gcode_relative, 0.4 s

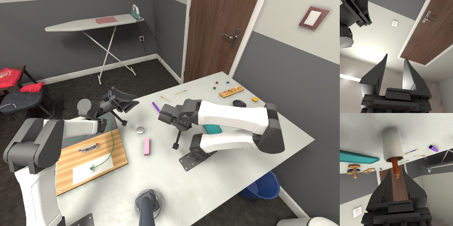R 218 -305 94, 60 -50 -62, 65 76 1, 29. L 389 -137 191, -14 -95 26, 98 -17 -10, 44. Camera -94 -40 642, 55 -33 -76, -52 -86 0

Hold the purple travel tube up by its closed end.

T1 G91 G1 X-18.3 Y14.6 Z29.9 A0.2 B4.4 C1.2 S29.1
T2 G91 G1 X0.0 Y0.0 Z0.0 A0.0 B0.0 C0.0 S43.5
